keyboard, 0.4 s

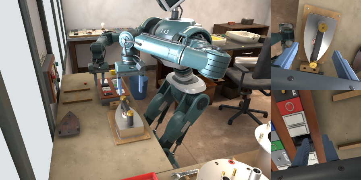R -213 490 1073, -2 100 -1, -96 -2 -27, 29. L -22 364 726, 0 100 0, -96 0 -26, 75. Base. Camera 560, 0 45 89, 100 0 0

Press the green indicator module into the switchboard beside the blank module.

R> f17
